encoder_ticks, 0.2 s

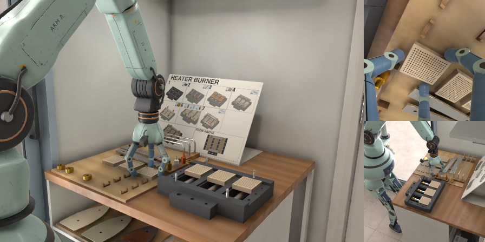R joints -8 32 111 -2 30 -85, 443 67 26, 0 0 -100, -9 100 0, 70, tips 0 -43 147, 38 22 147, -38 21 146. Torso joints 291. Base. Camera -246 -577 405, 77 59 -24, 61 -79 2
1955,2409,3316,2030,2393,1075,70,0,-43,147,38,22,147,-38,21,146,291,0,0,2048

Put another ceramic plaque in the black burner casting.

1954,2409,3320,2025,2384,1081,70,0,-43,147,38,21,146,-38,21,146,291,0,0,2048
